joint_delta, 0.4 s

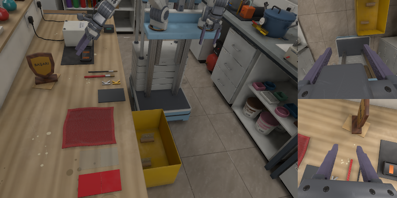R joints 48 34 88 -41 29 -114, 635 -689 1076, 12 -61 -78, -99 -14 -4, 46. L joints -24 3 125 0 52 24, 560 60 1072, 0 0 -100, 0 -100 0, 80. Torso joints 740. Camera 1564 -568 1607, -70 21 -68, 20 97 9

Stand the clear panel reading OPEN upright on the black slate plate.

R336460659319557848500 L501500500501500499500
